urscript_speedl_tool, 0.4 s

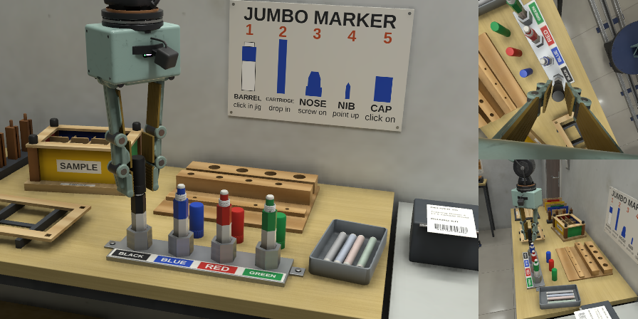R -153 378 984, 0 100 0, -76 0 -64, 33. Camera 508, 1 33 94, 100 -2 0

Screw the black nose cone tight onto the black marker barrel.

speedl(in_tool([0.000, 0.000, 0.000, 0.01, 0.00, -1.54]), a=5)
rq_move(207)
